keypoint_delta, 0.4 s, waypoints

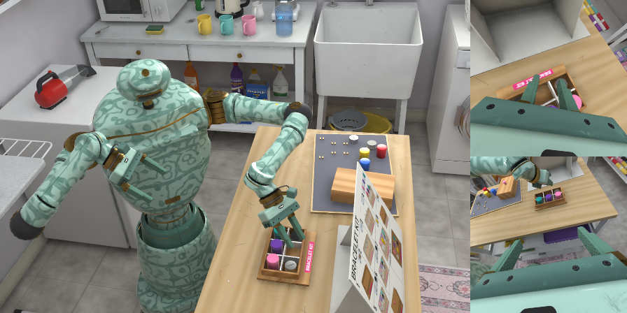R -309 912 1082, 77 62 -15, -21 3 -98, 110. L 85 1062 974, 44 74 -50, -76 1 -65, 36. Base. Camera 2013, -5 61 79, 100 8 0

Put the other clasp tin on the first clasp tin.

R500500500501500500501500500 L562502628505503498518502531 B500500500
